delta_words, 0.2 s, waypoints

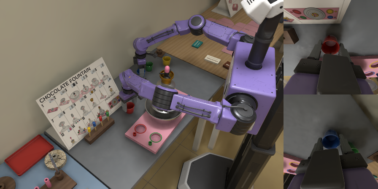R -9 1075 1286, 0 100 0, -17 0 99, 56. L -72 1076 988, 0 100 0, 77 0 64, 56. Base. Camera 1116, 0 71 71, 100 0 0

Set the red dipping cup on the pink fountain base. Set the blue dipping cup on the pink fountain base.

R right 14 up 26 near 16 tipaway 0 close 10 L left 3 up 21 near 9 cw 5 close 10 B500500500
